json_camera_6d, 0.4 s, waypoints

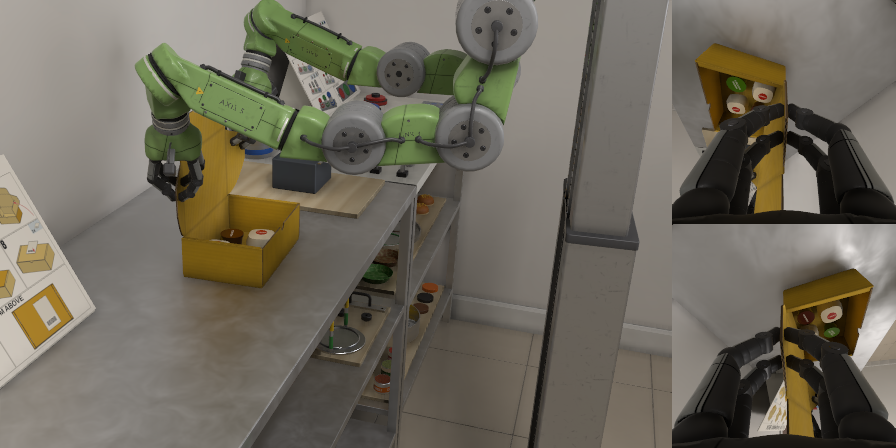R -207 -173 1745, -25 97 1, 86 23 -46, 0, tips 19 -7 147, 18 6 147, -18 8 146, -18 -6 146. L -276 -65 1485, -6 66 75, -100 -1 -6, 0, tips 18 8 147, 18 -6 146, -18 -6 147, -18 8 146. Base. Camera 720, 3 -92 -39
{"right": {"position": [-0.207, -0.173, 1.745], "rotation": [0.451, 0.112, 0.886, 0.856, 0.228, -0.465], "gripper": 0.000, "thumb": [0.019, -0.007, 0.147], "index": [0.018, 0.006, 0.147], "middle": [-0.018, 0.008, 0.146], "ring": [-0.018, -0.006, 0.146]}, "left": {"position": [-0.276, -0.065, 1.485], "rotation": [0.032, 0.755, -0.655, -0.998, -0.013, -0.064], "gripper": 0.000, "thumb": [0.018, 0.008, 0.147], "index": [0.018, -0.006, 0.146], "middle": [-0.018, -0.006, 0.147], "ring": [-0.018, 0.008, 0.146]}, "base": [0.000, 0.000, 0.000]}

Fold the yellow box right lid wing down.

{"right": {"position": [-0.192, -0.168, 1.735], "rotation": [0.685, 0.220, 0.694, 0.610, 0.348, -0.712], "gripper": 0.000, "thumb": [0.019, 0.008, 0.139], "index": [0.018, -0.014, 0.136], "middle": [-0.018, -0.011, 0.136], "ring": [-0.018, 0.011, 0.137]}, "left": {"position": [-0.259, -0.064, 1.487], "rotation": [0.346, 0.748, -0.566, -0.908, 0.117, -0.402], "gripper": 0.000, "thumb": [0.018, -0.006, 0.140], "index": [0.018, 0.013, 0.136], "middle": [-0.018, 0.014, 0.136], "ring": [-0.018, -0.011, 0.137]}, "base": [0.000, 0.000, 0.000]}
